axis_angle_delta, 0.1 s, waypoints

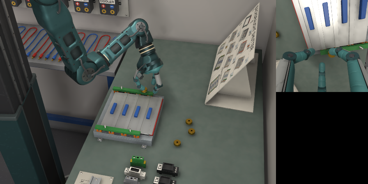R 360 177 97, 0 0 -100, -63 78 0, 43, tips 0 -30 152, 26 15 153, -26 15 153. Base. Camera 420 -914 1022, -8 75 -66, 100 7 -4

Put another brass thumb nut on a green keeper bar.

position: 4.2 -2.8 0.0; rotation: -0.01 0.00 1.00 2.0; gripper: 4.3; thumb: 0.0 -0.1 0.0; index: 0.0 0.1 -0.1; middle: -0.1 0.0 0.0
base: 0.0 0.0 0.0
